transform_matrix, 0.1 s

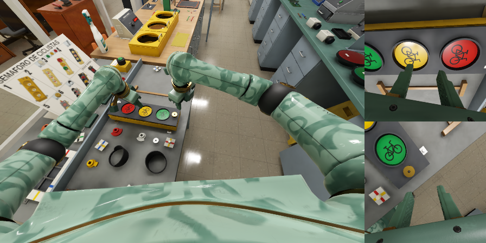R 470 -28 167, 17 -3 -98, 75 -64 15, 42. L 527 204 111, 26 -12 -96, 52 86 3, 42. Base. Camera 108 -4 590, 53 -3 -85, -6 -100 0
right matrix: 0.639 0.750 0.174 0.470 0.764 -0.644 -0.027 -0.028 0.092 0.150 -0.984 0.167; gripper: 0.042
left matrix: -0.817 0.516 0.259 0.527 0.503 0.856 -0.120 0.204 -0.283 0.032 -0.959 0.111; gripper: 0.042
base: 0.000 0.000 0.000

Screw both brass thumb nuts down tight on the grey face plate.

right matrix: 0.418 0.906 0.063 0.469 0.908 -0.419 0.004 0.002 0.029 0.055 -0.998 0.131
left matrix: -0.974 0.095 0.207 0.535 0.077 0.993 -0.094 0.232 -0.214 -0.076 -0.974 0.112
